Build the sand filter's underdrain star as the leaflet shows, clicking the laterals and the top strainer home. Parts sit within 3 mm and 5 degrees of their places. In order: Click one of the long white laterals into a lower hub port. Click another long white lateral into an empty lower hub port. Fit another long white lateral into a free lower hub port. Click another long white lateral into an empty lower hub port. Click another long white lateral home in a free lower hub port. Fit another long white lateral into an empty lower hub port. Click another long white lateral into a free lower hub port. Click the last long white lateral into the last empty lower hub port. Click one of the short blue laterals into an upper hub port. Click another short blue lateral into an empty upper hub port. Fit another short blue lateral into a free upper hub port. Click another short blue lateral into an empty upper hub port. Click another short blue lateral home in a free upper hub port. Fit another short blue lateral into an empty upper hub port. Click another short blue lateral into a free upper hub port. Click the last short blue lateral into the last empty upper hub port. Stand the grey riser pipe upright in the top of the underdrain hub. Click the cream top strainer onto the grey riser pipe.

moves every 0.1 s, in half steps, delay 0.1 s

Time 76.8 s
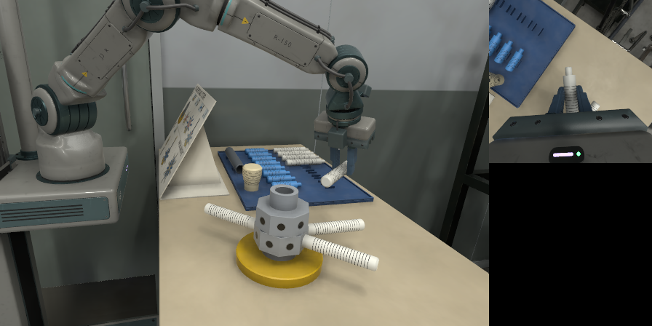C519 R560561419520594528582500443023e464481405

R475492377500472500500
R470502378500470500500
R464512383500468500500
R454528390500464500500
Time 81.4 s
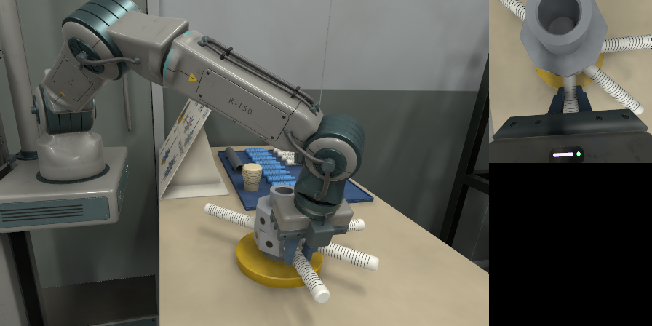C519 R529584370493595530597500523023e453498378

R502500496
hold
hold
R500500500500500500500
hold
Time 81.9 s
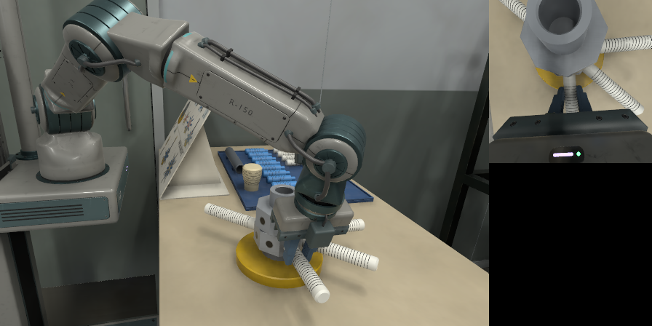C519 R529584370493595531597500524023e454499378

hold
hold
R502500499500500500515
hold
hold
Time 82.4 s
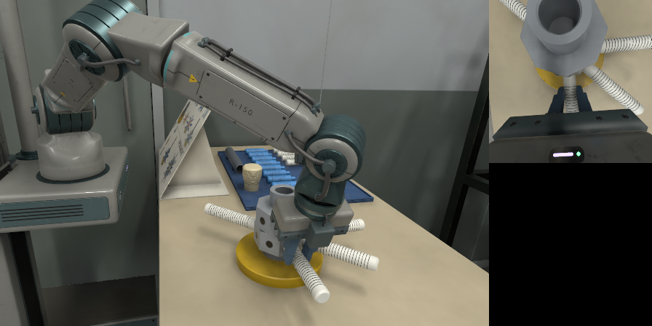C519 R529584370493595531597500523024e454499378

hold
R498490501
R502464499501500502500
R502432499
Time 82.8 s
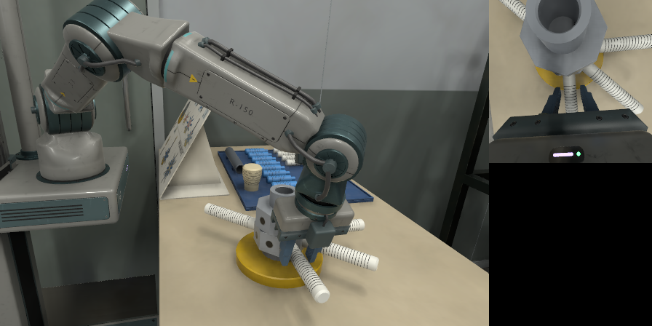C519 R529583370493595531597500523038e454499378

R505400504500504500500
R507386517500508500500
R513390535500512500500
R519410553500516500500
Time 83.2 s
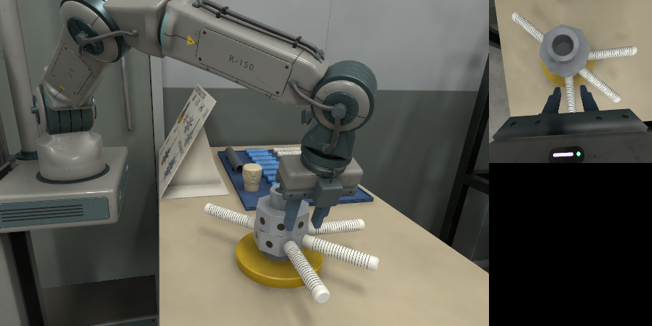C519 R529564371493595532598500520038e452491382

R523434572500518500500
R529458590501522502500
R535482608501526502500
R537498622501528502500
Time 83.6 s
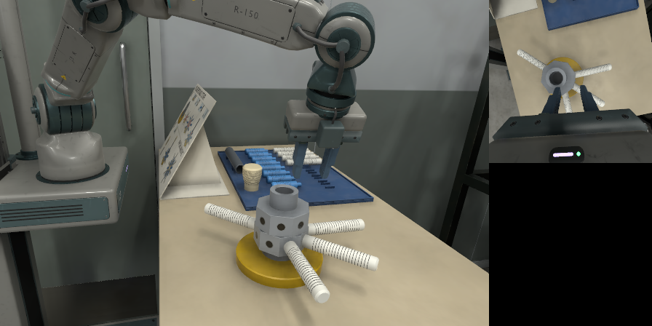C519 R534549386498595532600500507038e451481390

R535504626500530500500
R534508624500532500500
R534512624500532500500e511478546
R534514624500532500500
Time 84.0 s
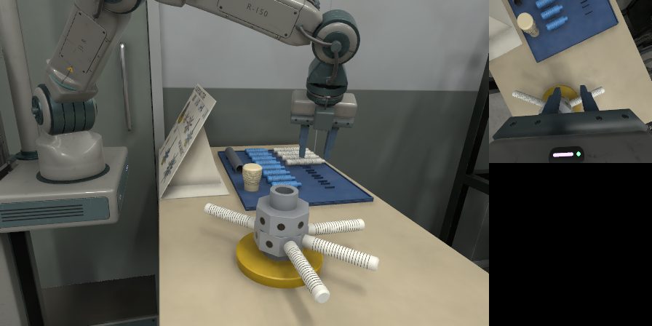C519 R541549413504595532599500485038e453474400

R533514622502534499500
R530516622502536499500
R529518625500534500500
R531522624500534500500
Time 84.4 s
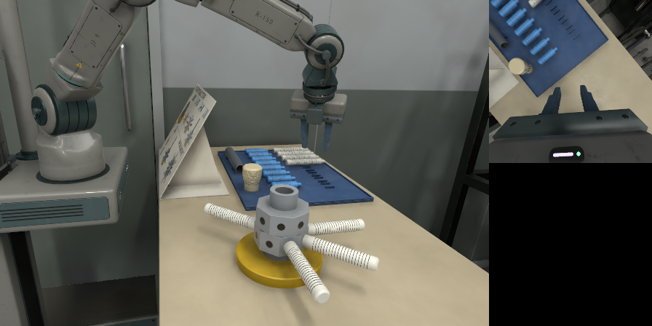C519 R548553440513594531592500461038e457470412

R533522622500534500500
R531524621500534500500
R531526621500536500500
R530528622500536500500
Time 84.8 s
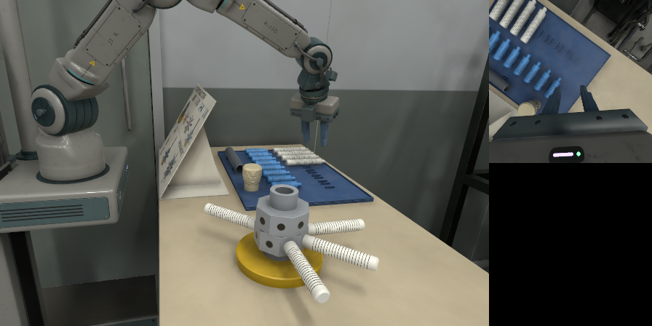C519 R554557466520594527579501439038e463470428

R531528621500536500500
R530530619499536498500
R530532619499536498500
R529534618499536498500
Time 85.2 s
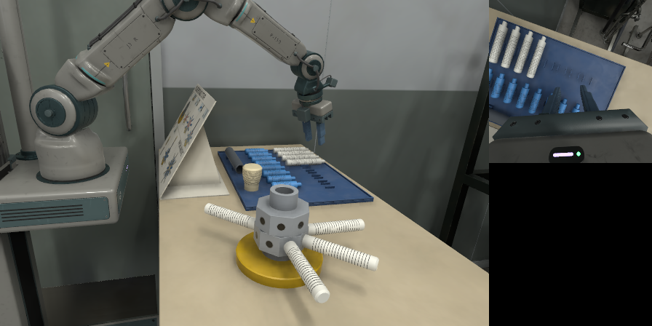C519 R560564492526594521561501420038e470474448

R529538615500536500500
R527538609500534500500
R523538592499532498500
R518536571499526498500
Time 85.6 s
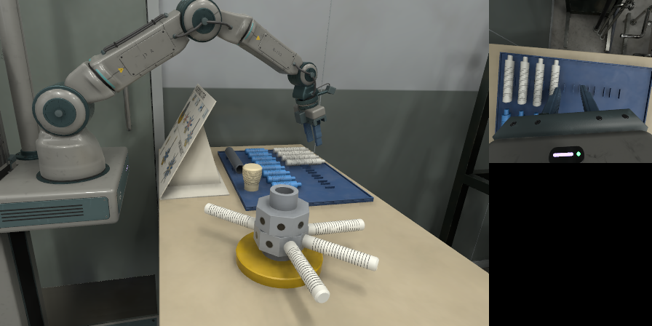C519 R565571517530594513538501407038e475486471

R510534545500520497500
R505532521502512499500
R504528505
R502522499500502500500
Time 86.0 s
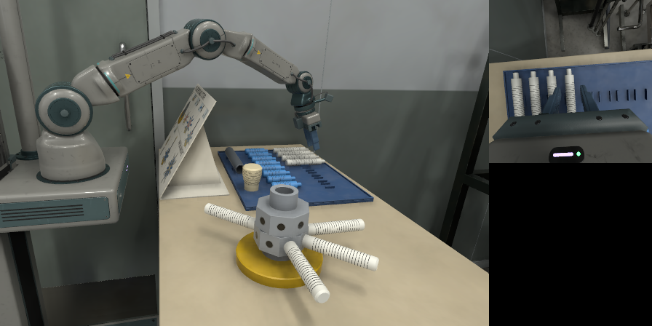C519 R568579529533594509523501403038e476496482

R500512497
hold
R500500500
hold
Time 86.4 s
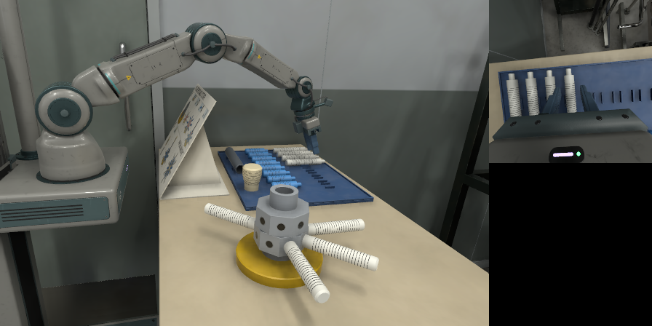C519 R568582529533594508522501403038e477498482

hold
hold
R501518504
R502536506499500498500
R501546504
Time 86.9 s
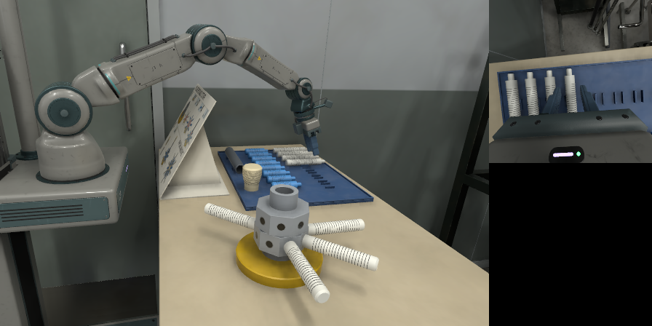C519 R568583529533594508522501403038e477499483

R501540502
R500532500
R500522500500500500463
R500510500
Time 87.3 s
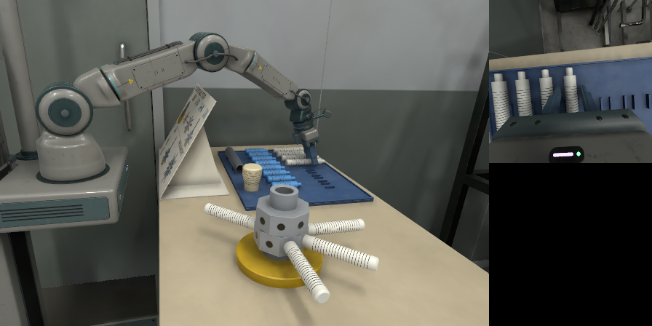C519 R568592530534594508522500403038e478503484

hold
hold
R499498498
R499482498
R499464496
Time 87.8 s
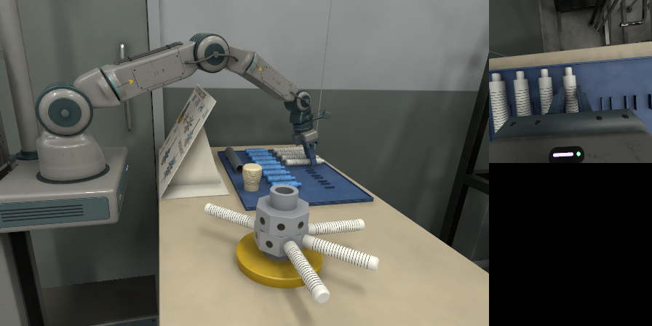C519 R568593530534594508522500403023e479504485

R491452481
R483450460
R469448431
R457446407e469408434
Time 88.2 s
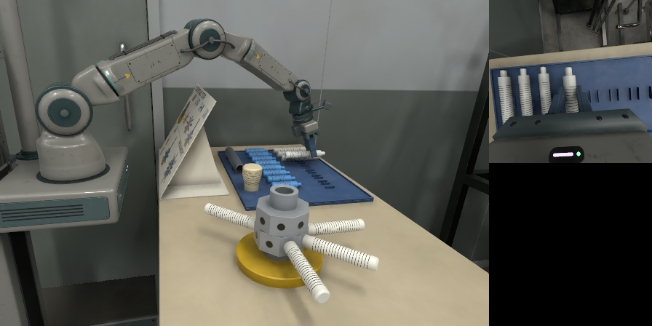C519 R566583524534594508523500403023e476495481

R450446395e463408426
R447452390
R444458390
R441464389
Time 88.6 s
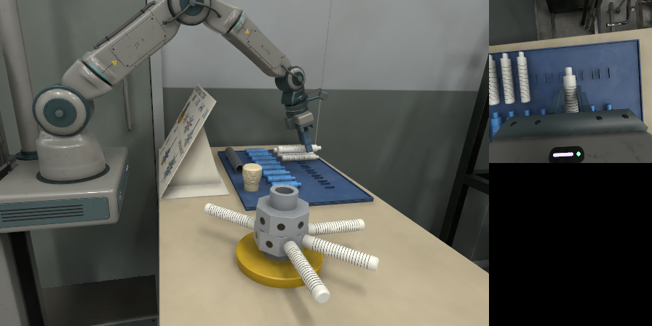C519 R556573501534594508523500403023e468476467

R437470390
R434474390
R431478389
R428482392
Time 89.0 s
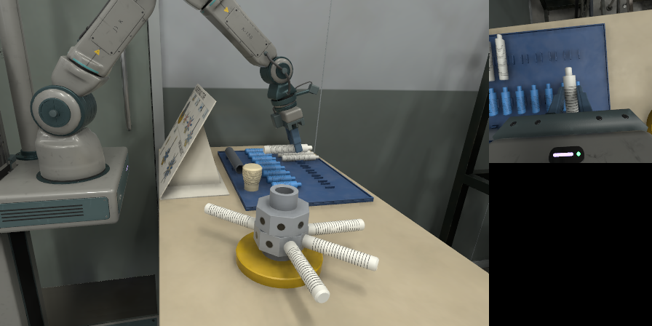C519 R543566477534594508523500403023e456462452

R426486393
R425488394501498502500
R423490395
R422490396
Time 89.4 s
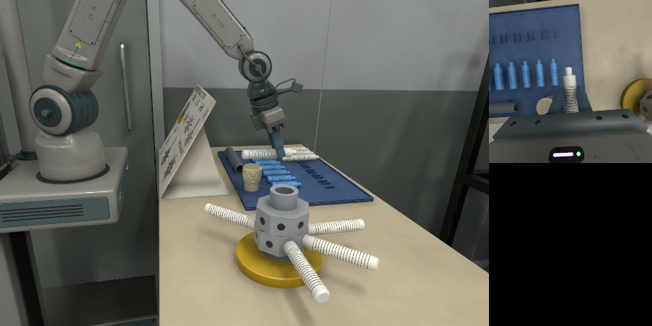C519 R527564453534594508523500403023e443453440

R421490399
R421492399
R422496396
R422500393
